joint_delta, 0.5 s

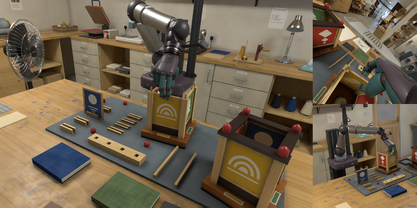R joints 6 40 67 81 -71 61 64, 576 312 205, 5 1 -100, 99 14 5, 26, tips 15 26 124, 24 67 125, 7 67 125, -10 42 60, -22 40 54. Torso joints 614. Base. Camera 1188 607 493, -79 -44 -44, -50 86 5

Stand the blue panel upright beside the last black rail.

R633452568511573509409501t500500500i500500500m500501500r500498506l501499505 B500500500
